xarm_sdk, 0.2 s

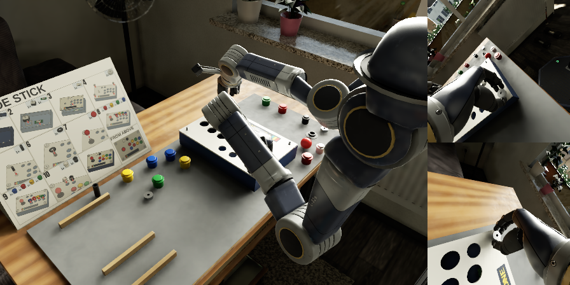R 621 -131 80, 0 1 -100, 71 -70 -1, 19, tips 14 29 124, 23 64 125, 6 63 125, -10 41 58, -22 41 52. L 359 33 82, 1 1 -100, 15 99 1, 19, tips 17 -29 124, 24 -63 125, 6 -63 125, -10 -41 58, -22 -40 53. Base. Camera -35 630 715, 53 -58 -62, -73 -68 2
right.set_servo_cartesian([621.0, -130.9, 80.4, -179.5, -0.2, 45.6])
right.set_gripper_position(172)
right.move_thumb(13.7, 28.9, 124.1)
right.move_index(23.3, 63.8, 125.2)
right.move_middle(5.9, 62.9, 124.6)
right.move_ring(-9.8, 41.4, 57.5)
right.move_little(-22.1, 40.9, 52.3)
left.set_servo_cartesian([358.7, 33.4, 82.0, 179.6, 0.3, 171.4])
left.set_gripper_position(171)
left.move_thumb(17.0, -28.6, 124.3)
left.move_index(24.3, -63.1, 125.2)
left.move_middle(6.3, -62.8, 125.1)
left.move_ring(-9.6, -41.0, 58.1)
left.move_little(-21.7, -40.4, 52.5)
base.move(0.0, 0.0, 0.0)

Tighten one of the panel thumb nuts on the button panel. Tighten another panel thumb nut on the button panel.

right.set_servo_cartesian([620.8, -132.4, 80.9, -180.0, -0.2, 66.2])
right.set_gripper_position(229)
right.move_thumb(14.3, 25.4, 124.1)
right.move_index(23.4, 68.9, 125.2)
right.move_middle(5.9, 67.8, 124.6)
right.move_ring(-9.9, 40.9, 58.2)
right.move_little(-21.8, 40.9, 52.5)
left.set_servo_cartesian([358.1, 32.9, 81.6, 180.0, -0.1, 192.0])
left.set_gripper_position(227)
left.move_thumb(17.0, -25.1, 124.3)
left.move_index(24.3, -68.1, 125.2)
left.move_middle(6.3, -67.8, 125.1)
left.move_ring(-9.6, -41.0, 58.7)
left.move_little(-21.1, -40.2, 53.1)
base.move(-0.1, 0.0, 0.0)
